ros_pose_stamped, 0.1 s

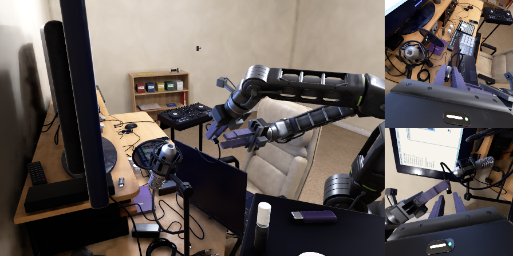R 314 452 437, -11 99 3, 37 7 -93, 27. L 341 488 456, 66 12 -74, 17 -98 0, 20. Camera -388 861 771, 87 -36 -34, -38 -92 0
right_pose: {position: {x: 0.3137, y: 0.4523, z: 0.4367}, orientation: {x: -0.676, y: -0.172, z: -0.099, w: 0.710}}
right_gripper: {position: 0.0266}
left_pose: {position: {x: 0.3410, y: 0.4875, z: 0.4562}, orientation: {x: -0.930, y: -0.082, z: -0.356, w: 0.032}}
left_gripper: {position: 0.0196}

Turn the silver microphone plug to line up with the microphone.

right_pose: {position: {x: 0.3129, y: 0.4760, z: 0.4364}, orientation: {x: -0.675, y: -0.172, z: -0.104, w: 0.710}}
left_pose: {position: {x: 0.3410, y: 0.4874, z: 0.4562}, orientation: {x: -0.930, y: -0.081, z: -0.356, w: 0.031}}
left_gripper: {position: 0.0000}
